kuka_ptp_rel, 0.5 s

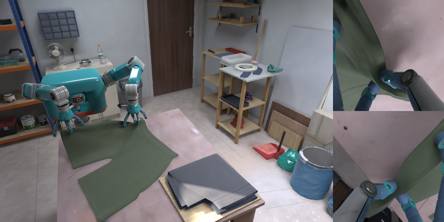R joints 117 8 -92 15 117 -101 15, 589 -35 1003, -1 -1 -100, 96 28 -1, 1, tips 0 5 119, 75 0 121, 0 20 121, -75 0 122. L joints 120 60 -121 75 -53 76 -140, 558 331 944, -1 0 -100, -96 -28 1, 0, tips 0 -5 119, 76 0 121, 0 -19 120, -76 0 121. Torso joints 325. Base. Camera 1728 113 1659, -82 30 -48, 36 93 -4

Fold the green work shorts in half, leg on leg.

R: PTP_REL {A1 2.63, A2 10.41, A3 1.91, A4 25.06, A5 1.95, A6 4.53, A7 15.98}
R: GRIP(0.0)
L: PTP_REL {A1 4.14, A2 5.83, A3 -3.06, A4 9.37, A5 -1.41, A6 -1.94, A7 0.80}
L: GRIP(0.0)
